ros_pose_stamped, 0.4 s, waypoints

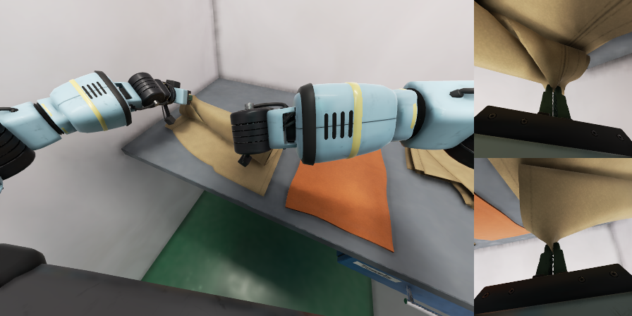R 610 -28 952, 84 -21 -51, 24 97 -1, 4. L 789 291 921, 85 -15 -51, 17 98 0, 4. Base. Head 8 48. Camera 216 11 1231, 66 9 -74, 14 -99 0
right_pose: {position: {x: 0.6097, y: -0.0279, z: 0.9523}, orientation: {x: 0.101, y: 0.862, z: -0.065, w: 0.492}}
right_gripper: {position: 0.0041}
left_pose: {position: {x: 0.7885, y: 0.2907, z: 0.9213}, orientation: {x: 0.077, y: 0.865, z: -0.041, w: 0.494}}
left_gripper: {position: 0.0044}
base: {forward: 0.0000, left: 0.0000, turn_left: 0.000}
head: {pan: 0.141, tilt: 0.838}

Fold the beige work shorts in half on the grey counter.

right_pose: {position: {x: 0.6592, y: -0.0437, z: 1.0006}, orientation: {x: 0.110, y: 0.859, z: -0.064, w: 0.496}}
right_gripper: {position: 0.0000}
left_pose: {position: {x: 0.8143, y: 0.2834, z: 0.9451}, orientation: {x: 0.085, y: 0.862, z: -0.047, w: 0.498}}
left_gripper: {position: 0.0000}
base: {forward: 0.0007, left: -0.0002, turn_left: 0.000}
head: {pan: 0.142, tilt: 0.837}
